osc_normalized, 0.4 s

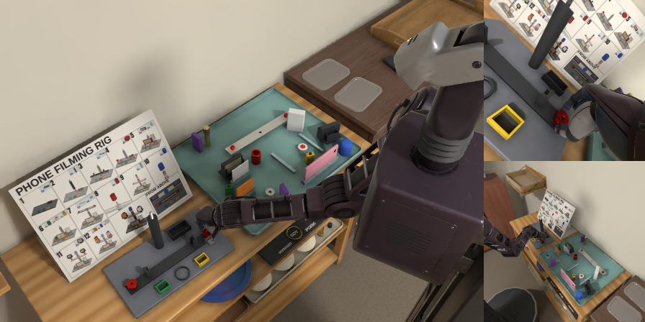R 511 -56 35, 0 2 -100, 96 -30 0, 10, tips 9 23 104, 14 55 105, 6 38 52, -8 36 47, -18 35 43. Base. Camera 80 535 1184, 31 -57 -76, -88 -47 -1

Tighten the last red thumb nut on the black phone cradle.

[0.004, 0.001, -0.003, 0.005, -0.002, -0.088, 1.00, 0.010, -0.001, 0.001, 0.000, 0.000, 0.000, 0.000, 0.000, 0.000, 0.000, 0.000, 0.000, 0.000, 0.000, 0.000, 0.000, 0.000, 0.000]
